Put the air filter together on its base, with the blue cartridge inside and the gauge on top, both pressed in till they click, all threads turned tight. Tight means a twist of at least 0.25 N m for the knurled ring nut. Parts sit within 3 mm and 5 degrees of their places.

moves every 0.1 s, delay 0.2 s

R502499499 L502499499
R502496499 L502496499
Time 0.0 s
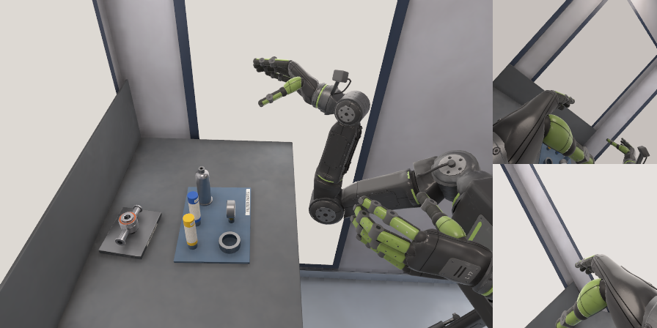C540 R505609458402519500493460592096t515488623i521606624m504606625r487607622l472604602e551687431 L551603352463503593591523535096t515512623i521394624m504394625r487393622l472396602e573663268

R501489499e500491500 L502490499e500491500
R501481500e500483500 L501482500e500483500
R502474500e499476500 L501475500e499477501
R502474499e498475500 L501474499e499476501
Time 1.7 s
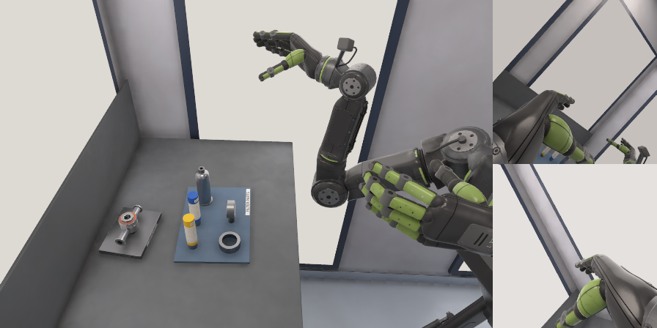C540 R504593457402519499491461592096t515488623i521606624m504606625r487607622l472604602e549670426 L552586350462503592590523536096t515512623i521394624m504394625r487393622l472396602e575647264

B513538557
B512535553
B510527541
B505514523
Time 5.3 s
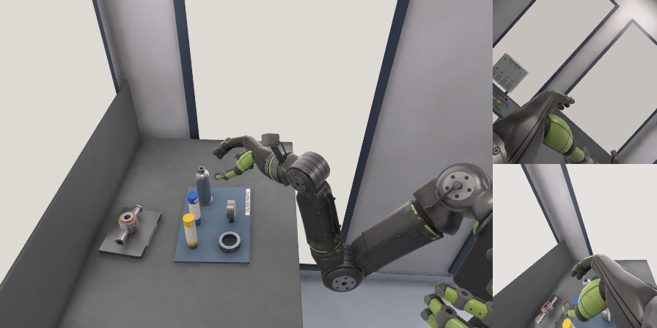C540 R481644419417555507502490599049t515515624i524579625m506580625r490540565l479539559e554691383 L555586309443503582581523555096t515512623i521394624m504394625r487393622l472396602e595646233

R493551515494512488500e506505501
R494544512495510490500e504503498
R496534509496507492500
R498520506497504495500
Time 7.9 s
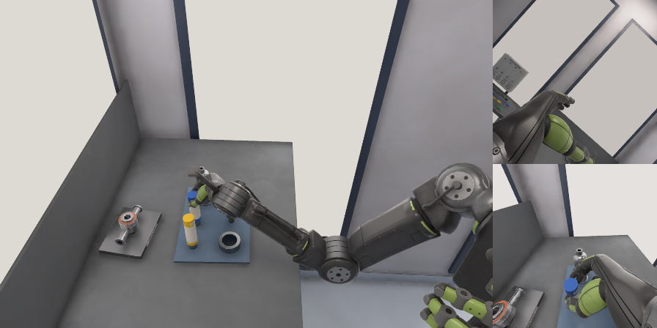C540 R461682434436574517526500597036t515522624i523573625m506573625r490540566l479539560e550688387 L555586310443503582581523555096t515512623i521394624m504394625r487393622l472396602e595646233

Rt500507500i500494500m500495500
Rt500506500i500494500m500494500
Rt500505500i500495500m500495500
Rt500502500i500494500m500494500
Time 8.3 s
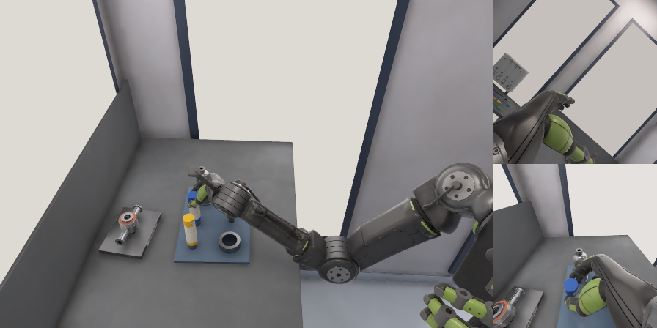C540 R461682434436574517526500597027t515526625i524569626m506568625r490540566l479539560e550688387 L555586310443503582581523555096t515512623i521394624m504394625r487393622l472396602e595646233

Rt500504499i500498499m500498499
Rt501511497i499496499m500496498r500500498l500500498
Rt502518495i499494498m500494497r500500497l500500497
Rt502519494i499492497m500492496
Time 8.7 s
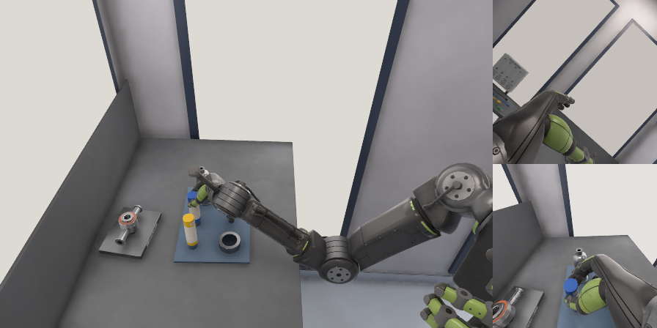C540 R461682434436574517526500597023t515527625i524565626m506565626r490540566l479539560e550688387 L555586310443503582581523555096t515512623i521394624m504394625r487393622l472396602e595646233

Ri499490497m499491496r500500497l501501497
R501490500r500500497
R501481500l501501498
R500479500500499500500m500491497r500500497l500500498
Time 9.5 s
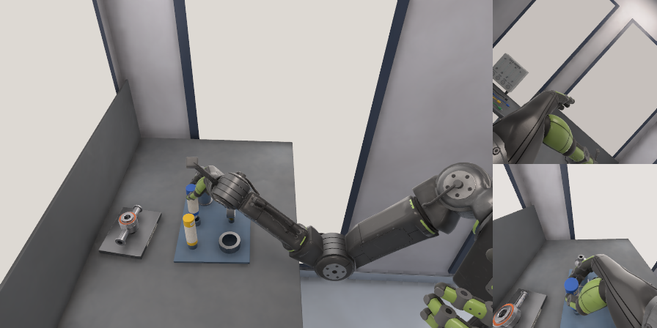C540 R459674434435575515522500597021t515529624i524565625m506565625r490540559l479540554e546683388 L555586310443503582581523555096t515512623i521394624m504394625r487393622l472396602e595646233

R450476499500471500500r499501498l500501499
R447475499500470500500
R450477498500471501500
R460481498500476501500r500502499l500501499
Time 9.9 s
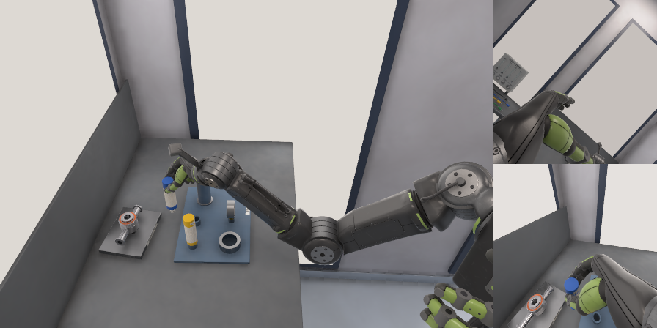C540 R440666433435575491486500599021t515529624i524565625m506565625r490541557l479541552e537670396 L555586310443503582581523555096t515512623i521394624m504394625r487393622l472396602e595646233

R471486498500483501500
R485492498500491501500
R496496498
R501498498500499501500
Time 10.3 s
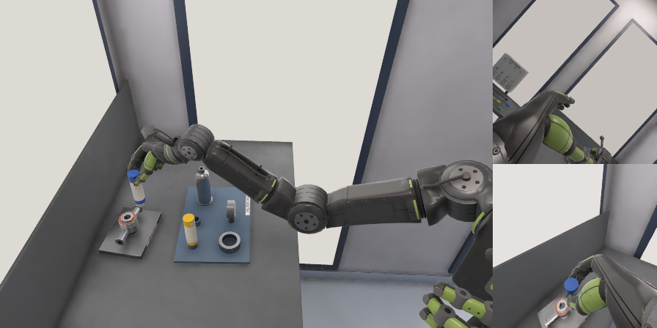C540 R424660432441575471456500590021t515529624i524565625m506565625r490543556l478542551e531655402 L555586310443503582581523555096t515512623i521394624m504394625r487393622l472396602e595646233

R502498499
hold
hold
hold
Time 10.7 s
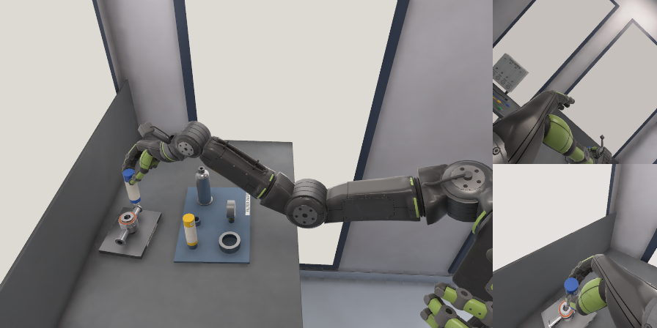C540 R424659432440575470455500589021t515529624i524565625m506565625r490543556l478542551e531655402 L555586310443503582581523555096t515512623i521394624m504394625r487393622l472396602e595646233

hold
R503498499
hold
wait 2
R495503494
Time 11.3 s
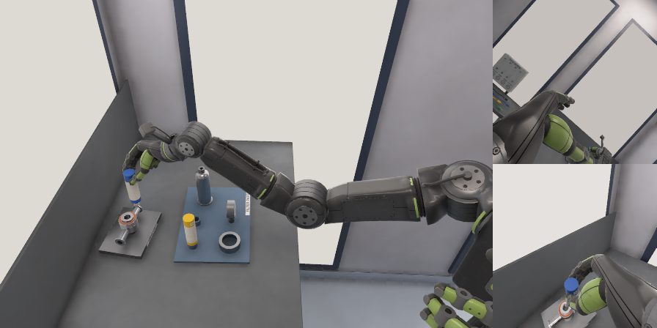C540 R424659432440574470455500589021t515529624i524565625m506565625r490543556l478542551e531655402 L555586310443503582581523555096t515512623i521394624m504394625r487393622l472396602e595646233

R489507489501500500500
R486509487
R486508488501500500500
R492508492
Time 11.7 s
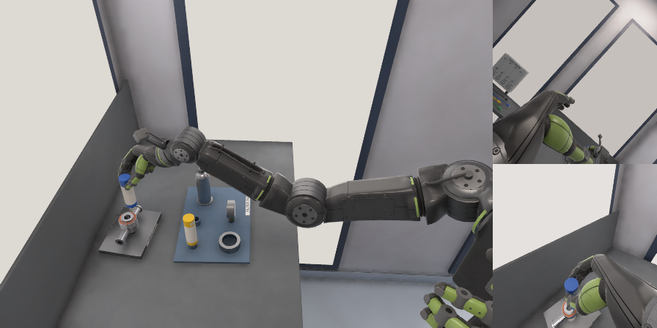C540 R419663428441575470455499589021t515529624i524565625m506565625r490543556l478542551e530652400 L555586310443503582581523555096t515512623i521394624m504394625r487393622l472396602e595646233

R500507497
R503508500
R503509500
R502510500
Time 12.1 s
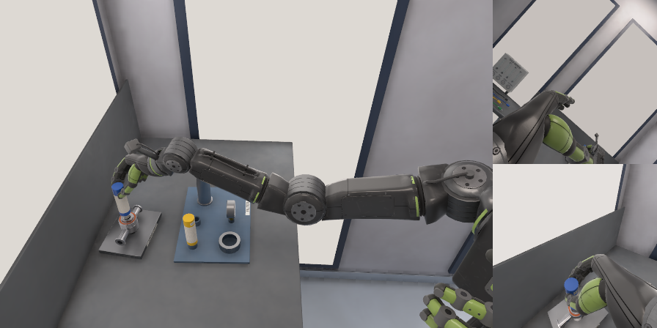C540 R417667426441575471455499589021t515529624i524565625m506565625r490543556l478542551e530650400 L555586310443503582581523555096t515512623i521394624m504394625r487393622l472396602e595646233

R502508499
R502503499
hold
R503499499
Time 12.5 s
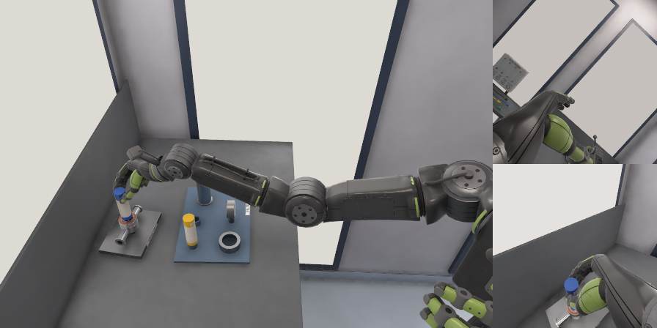C540 R417670426441575471455499589021t515529624i524565625m506565625r490543556l478542551e530652400 L555586310443503582581523555096t515512623i521394624m504394625r487393622l472396602e595646233

hold
hold
Rt501513497i499493499m500493498
Rt500505499i500498499m500498499
Rt500499500i500501500m500501500
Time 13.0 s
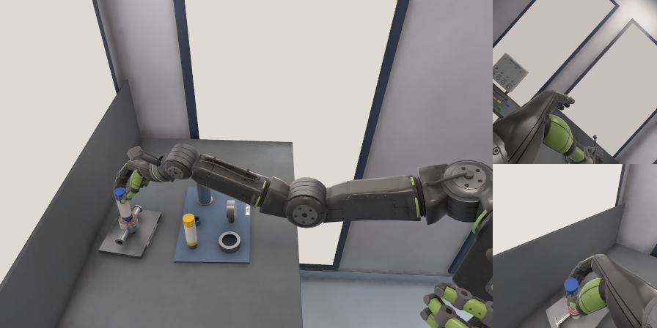C540 R417670426441575471455499589021t515529624i524565625m507565625r490543556l478542551e530652400 L555586310443503582581523555096t515512623i521394624m504394625r487393622l472396602e595646233

Rt500497500i500503500m500503500
Rt500495500i500505500m500505500
Rt500491500i499509500m500509500r500498504l500498504
R502498500t500493500i499506500m500507500r500499504l500499503
Rt500496500m500503500r500498507l501498506
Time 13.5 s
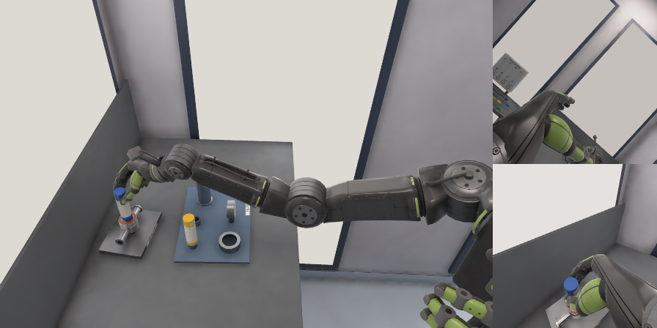C540 R417671426441575471455499589030t515524625i524569625m507570625r490543556l478542551e530652400 L555586310443503582581523555096t515512623i521394624m504394625r487393622l472396602e595646233

Rr500500504l501500503
Rr500500503l500500503 L502499499
R502496499r500500502l500500502
R500487500r500500502
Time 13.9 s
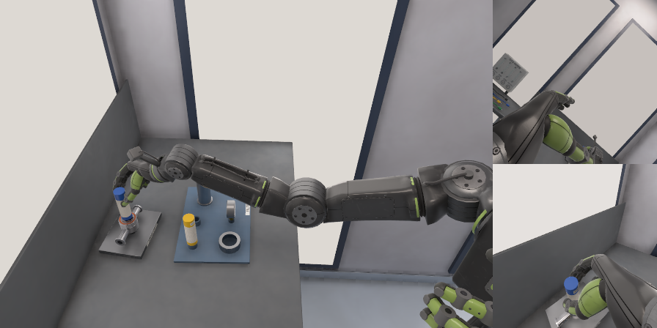C540 R417671426441575471455499589040t515519624i523574625m507574625r490541563l479540557e530652400 L555586310443503582581523555096t515512623i521394624m504394625r487393622l472396602e595646233

R498478499
R500476498r500500502l501500501
R503479496r500499501
R506484491r500499501l500499501
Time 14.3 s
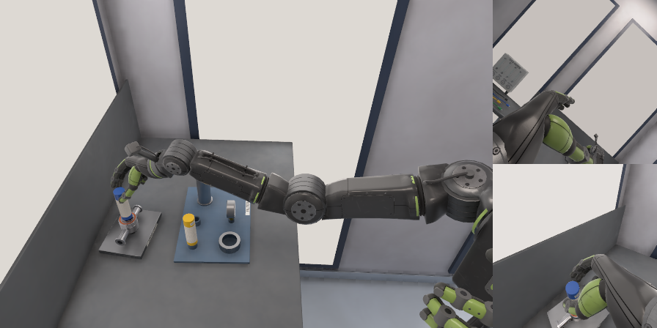C540 R416665426441575471455499589040t515519625i523574625m507574625r490541565l478540558e529647400 L555586310443503582581523555096t515512623i521394624m504394625r487393622l472396602e595646233

R508490487
R508498487
R507503490
R505508494
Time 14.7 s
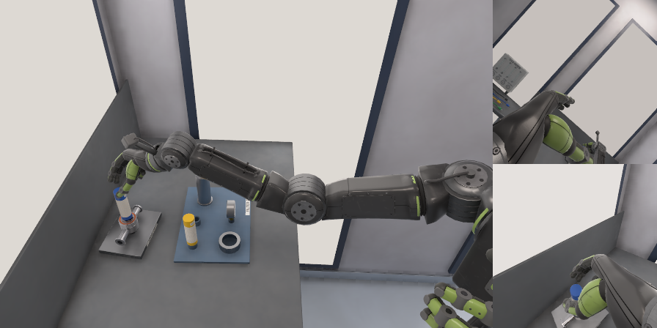C540 R417660423441575471455499589040t515519625i523574625m507574625r490540566l478539560e529650397 L555586309443503582581523555096t515512623i521394624m504394625r487393622l472396602e595646233

R503510498l501500500
R502512500
R502516499
R502521498m498502501
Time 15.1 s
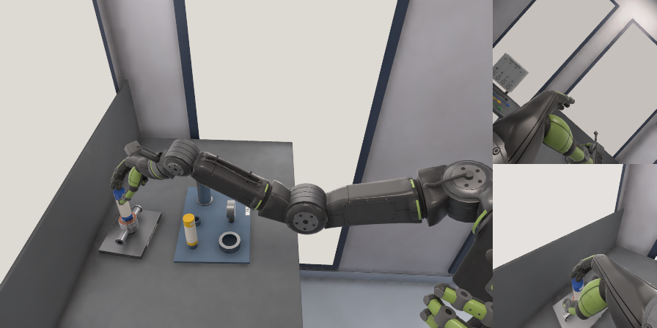C540 R418663421440575471455498589040t515519625i523574625m507573625r490540566l479539560e530654396 L555586309443503582581523555096t515512623i521394624m504394625r487393622l472396602e595646233

R501525498m498503502
R500526499
R500527499m497502504
R500527499
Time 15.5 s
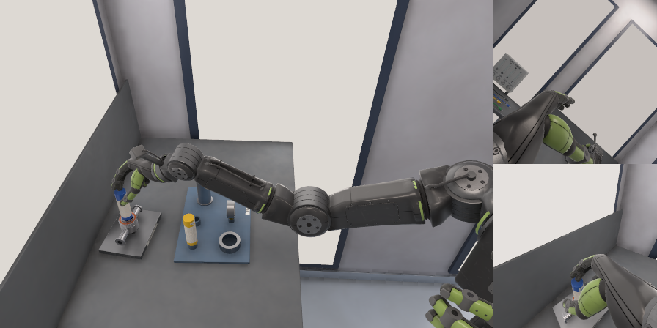C540 R419664421437573472455495589040t515519625i523574625m509573623r490540566l479539560e531656396 L556586309443503582580523555096t515512623i521394624m504394625r487393622l472396602e595647233

Rm496503505
R499527499m495503505
Rm494502504
hold
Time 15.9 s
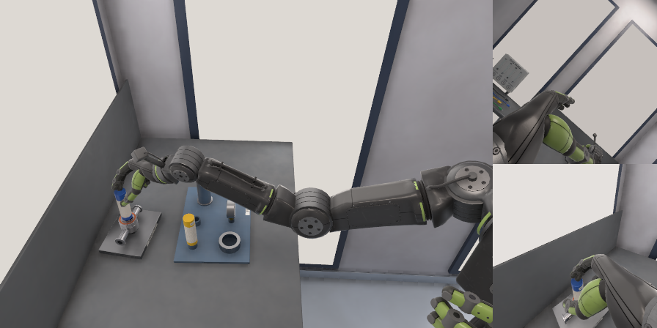C540 R419664421437573473455494589041t515519625i523574625m510575624r490540566l479539560e531657396 L556586309443503582580523555096t515512623i521394624m504394625r487393622l472396602e595647233

R499520499m493502504
R499511499
R499501500m493501504
R500493500m493501503
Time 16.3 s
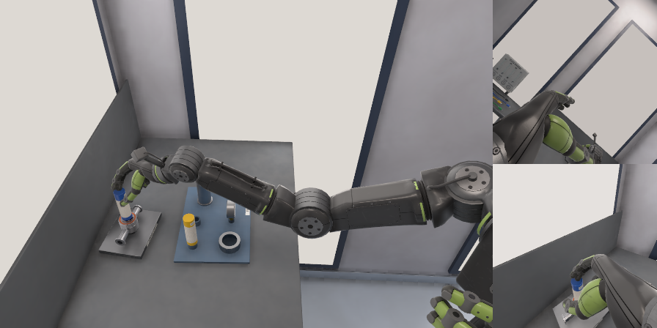C540 R419664421437573473455495589041t515519625i523574625m508575625r490540566l479539560e531656396 L556586309443503582580523555096t515512623i521394624m504394625r487393622l472396602e595647233

R499491504m495502501
R498491510m496502500
R497494513m499502499
R497500512m504499498
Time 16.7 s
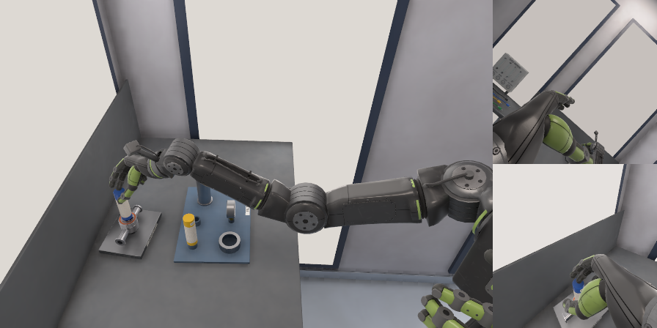C540 R418661422441575471455498589041t515519625i523574625m501575628r490540566l479539560e529650397 L554586309443503582581523555096t515512623i521394624m504394625r487393622l472396602e595646233

R498508508m505499498
R500515503
R501512500m503500499
R502505499
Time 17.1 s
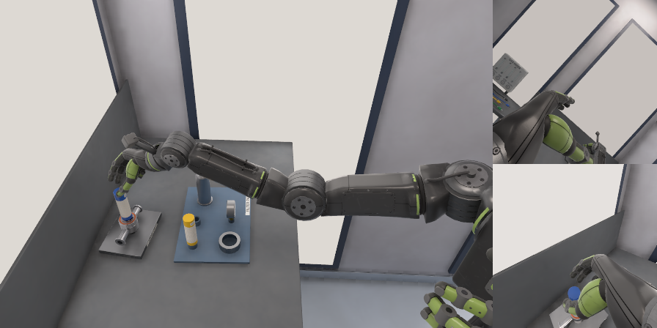C540 R416663427441575471455499589041t515519625i523574625m504575626r490540566l479539560e529647400 L555586310443503582581523555096t515512623i521394624m504394625r487393622l472396602e595646233

hold
hold
hold
hold
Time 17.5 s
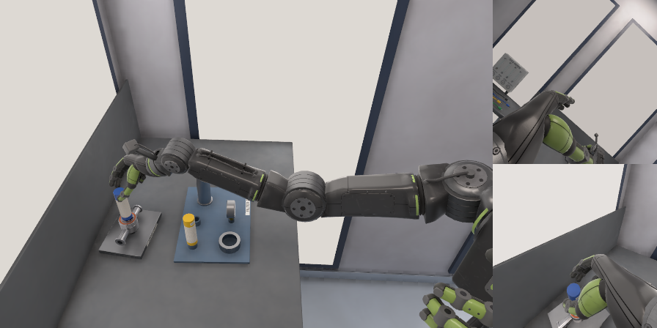C540 R415666426441575471455499589041t515519625i523574625m507575625r490540566l479539560e529647400 L555586309443503582581523555096t515512623i521394624m504394625r487393622l472396602e595646233

R504503499t500505500i500495500m500495500
R506507499
R506508499t500505500i500495500m500495500
R504506499t500505500i500495500m500495500
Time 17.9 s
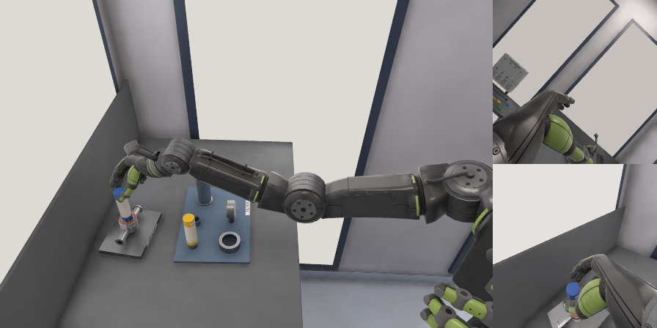C540 R416668426441575471455499589034t515522625i523570626m507571625r490540566l479539560e530650400 L555586309443503582581523555096t515512623i521394624m504394625r487393622l472396602e595646233

R502503500t500504500i500495500m500495500
R502501500t500505500i500499500m500495500
Rt500505500m500501500
Rt500501500i500498500m500499500
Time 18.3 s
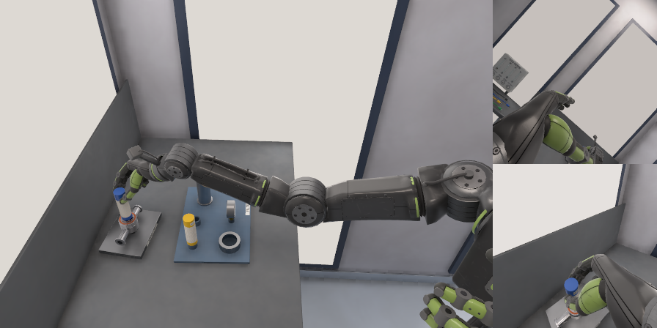C540 R417670427441575471455499589025t515527625i524567626m507566625r490540566l479539560e530652400 L555586310443503582581523555096t515512623i521394624m504394625r487393622l472396602e595646233

R502498499t500505498i500494498m499496498r500500499l500500499
R502497499t500510497i499491498m499492498r500500497l500500497
R502496499t501513496i499491497m499492497l501500497
R503494499i499492498r500500497
R503494499t501513496i499492498r500500497l501501497
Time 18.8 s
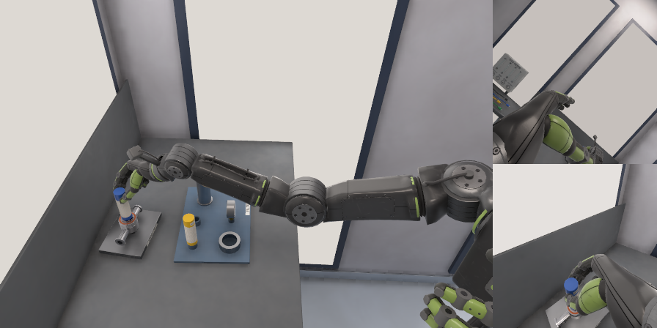C540 R417670427441575471455499589022t515528624i524566625m506565625r490540564l479539558e530652400 L555586310443503582581523555096t515512623i521394624m504394625r487393622l472396602e595646233

R503494499
Rr500500497l500500498
Rr500500497l500500498
R503495499t501510497i499494498m500495498r500500498
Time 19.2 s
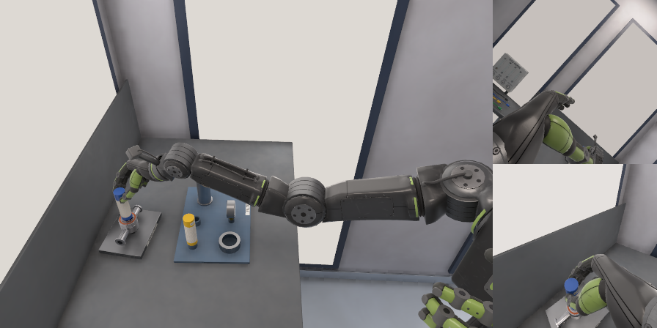C540 R416670426441575471455499589021t514529624i524565625m506565625r490540560l479539554e530652400 L554586310443503582581523555096t515512623i521394624m504394625r487393622l472396602e595646233

R503498499t501503499i500498499m500498499r500500501l500501500
R503501499t500499500i500501500m500501500l500500501
R504501499t500497500i500503500m500503500
R506501501t500495500i500505500m500505500
R512499504t500484500i500517500m500517500r500500502l500500502
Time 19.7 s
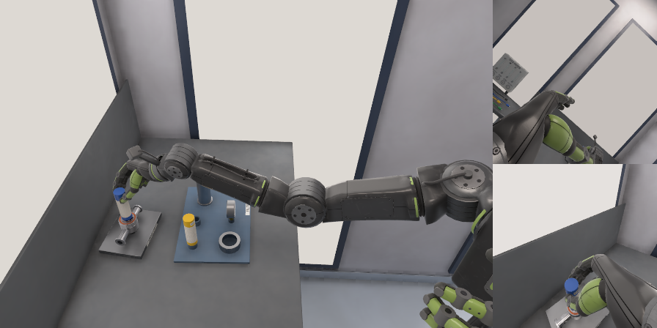C540 R417670426440575471455499589024t515527624i524567625m506567625r490540560l479540554e530652400 L555586309443503582581523555096t515512623i521394624m504394625r487393622l472396602e595646233

R520497509t500483500i500521499m500518500l501499503
R528495515500499500500i500513500m501513500r500500502
R534495520500498500500i500503500m501504500r500500502l500499502
R542495526500497501500t501498500r500500502l500500502
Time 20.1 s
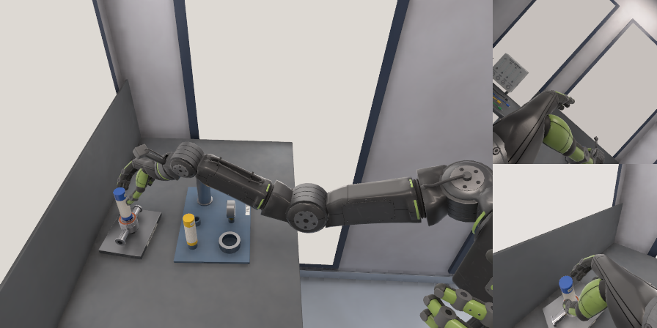C540 R422670429441575471455499589058t514512624i524586625m506584625r491540562l479539556e534662401 L555586309443503582581523555096t515512623i521394624m504394625r487393622l472396602e595646233

R550496532500496501500r500500502
R554496536499495500500
R555495536499494500500r499500502l500500501
R556496536499493500500
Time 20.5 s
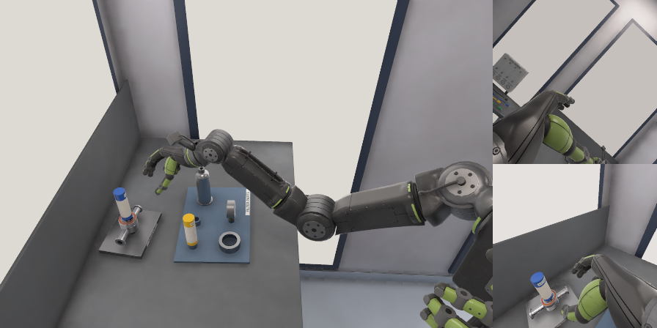C540 R441669441441574468451498587062t515508624i524585626m507585625r491540565l479539558e544676409 L555586310443503582581523555096t515512623i521394624m504394625r487393622l472396602e595646233

R556499535499492500500
R551507533499492499500
R544515531500493499500
R532518525500495499500
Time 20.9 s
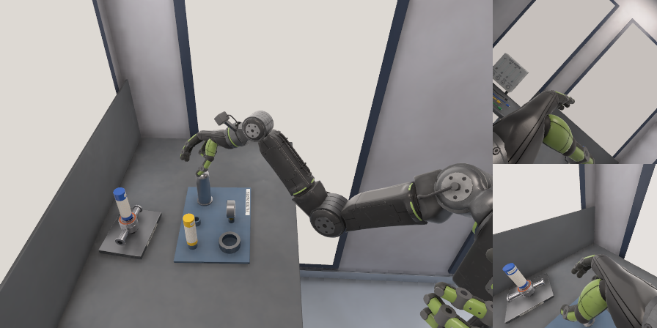C540 R465668456444573461442499581062t515508624i524585626m507585625r490540566l479539559e555683419 L555586310443503582581523555096t515512623i521394624m504394625r487393622l472396602e595647233

R520516518499496499500
R510509509
R504502502
hold
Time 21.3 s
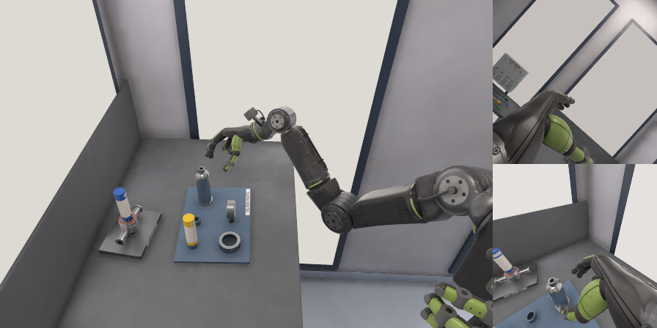C540 R477676465448574457436500577062t515508624i524585626m507585625r490540566l479539559e560686422 L555586310443503582581523555096t515512623i521394624m504394625r487393622l472396602e595647233

hold
R494504495t500506500i500495500m500495500
R486509490501500500500
R480513486501499500500i500495500m500495500
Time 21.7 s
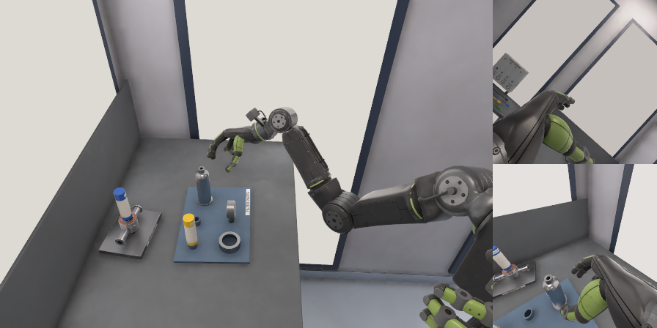C540 R477676465448574457436500577062t515508624i524585626m507585625r490540566l479539559e560686422 L555586309443503582581523555096t515512623i521394624m504394625r487393622l472396602e595647233

R478514484t500503500i500499500m500498500
R481513484t500508500i499496500m500496500r500501498l500501499
R486509487t499500500i500499500m500499500r500501500l500501500
R494503492t500498500
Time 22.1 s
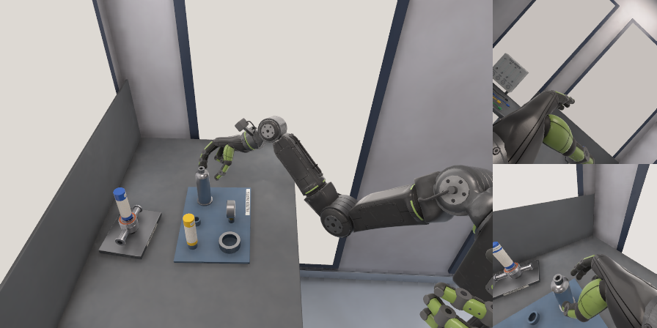C540 R468683459449574457435500576050t515515624i524580626m507580625r490540566l479539559e558687418 L555586309443503582581523555096t515512623i521394624m504394625r487393622l472396602e595647233

R499500497r500500501l501500501
Rm500501500
R502498500
Rt500505500i500495500m500495500
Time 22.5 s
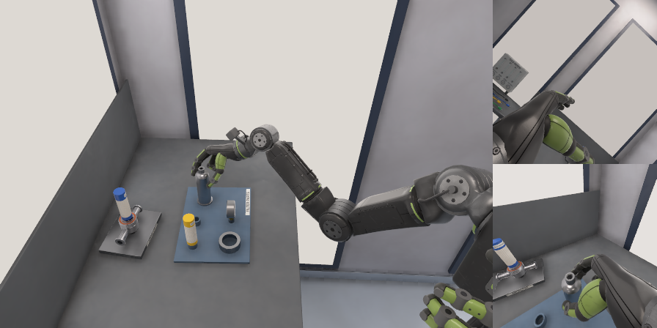C540 R465685457449574457435500576049t515514624i524579626m507579625r490540566l479539559e558687417 L555586309443503582581523555096t515512623i521394624m504394625r487393622l472396602e595647233

hold
Rt500505500i500495500m500495500
Rt500504500i500494500m500495500
Rt500504500i500494500m500495500
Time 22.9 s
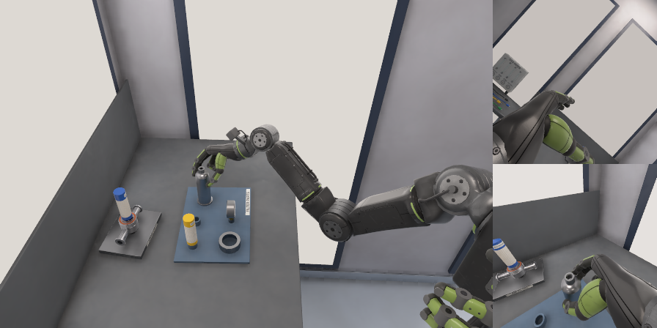C540 R465685457449574457435500576040t515519624i524574626m507574625r490540566l479539560e558687417 L555586310443503582581523555096t515512623i521394624m504394625r487393622l472396602e595647233

Ri500494500m500495500
Rt500501500i500499500m500499500
Rt500508499i499496499m500496499r500500499l500500499
Rt501517496i499492498m499493497r500500497l500500497
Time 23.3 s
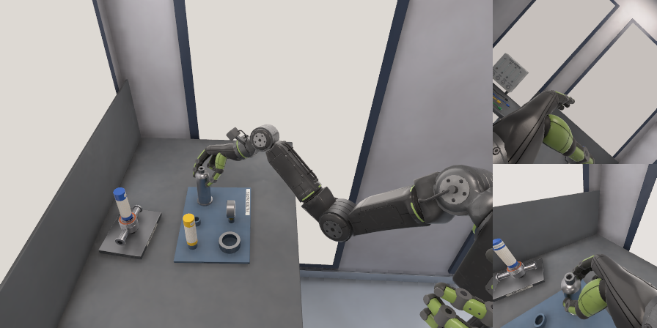C540 R465685457449574457435500576036t515520624i524570626m507571626r490540566l479539560e558687417 L555586310443503582581523555096t515512623i521394624m504394625r487393622l472396602e595647233

Rt501522494i499489497m499490496
R501497500r500500497l501500497
R501489500t502522495i498488497m500489497r500500497l501501498
R501478499l501501498
R498464497r500500497l500500498
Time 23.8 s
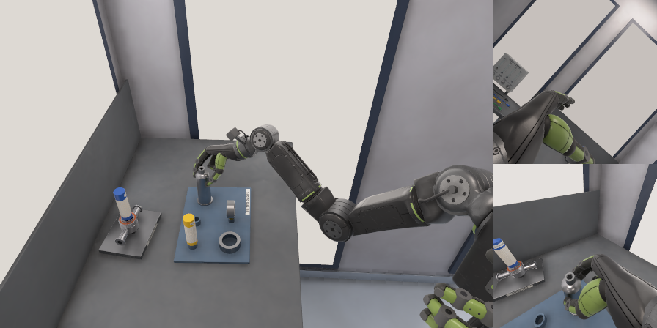C540 R465685457449575457435500576032t515522624i524569625m506570625r490540563l479540556e557686417 L555586309443503582581523555096t515512623i521394624m504394625r487393622l472396602e595647233

R493455493500501501500
R483450486500502501500r500501497l500500498
R472450479500503500500
R464453474500504500500
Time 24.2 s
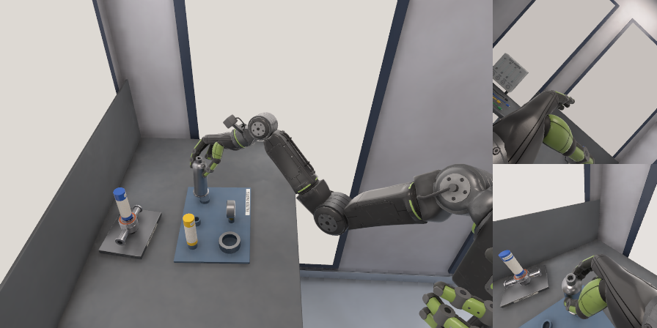C540 R462670455448574457436500577032t514522624i523568625m506570626r490540559l479540554e550678419 L555586310443503582581523555096t515512623i521394624m504394625r487393622l472396602e595647233

R460456472500505501500i499489497r500501498l500501498
R459459470500507501500
R458462469500510501500
R458469468500512501500t504522494r500501499l500501499
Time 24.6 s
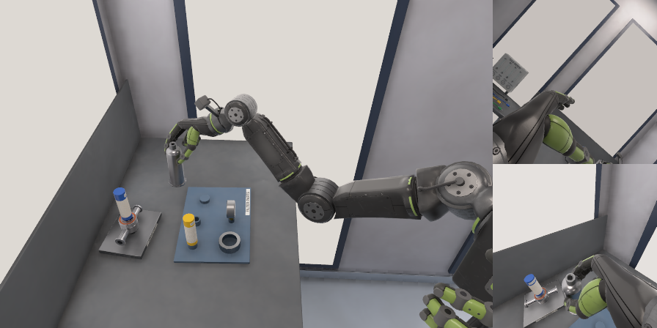C540 R445651444446574461441500581032t514522624i524568625m506570626r490542557l478541552e538662414 L554586309443503582580523555096t515512623i521394624m504394625r487393622l472396602e595647233

R460477469500513501500
R469487475501512501500
R479494481501510501500
R490498490
